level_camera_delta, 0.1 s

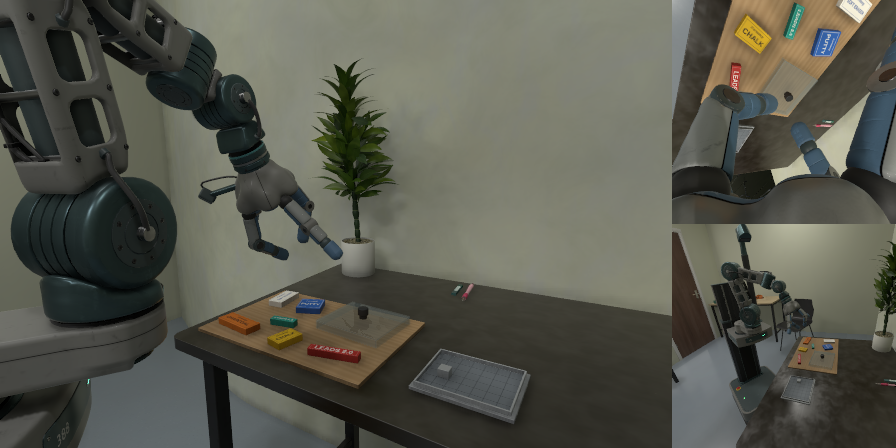R -83 153 688, 30 89 35, 67 -46 58, 29, tips 0 -23 157, 124 0 138, 0 25 156, -124 0 138. Camera 355, 0 17 99, 100 2 0

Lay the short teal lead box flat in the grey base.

R480538543489476499501t500498501i500500499m500500501r500500499
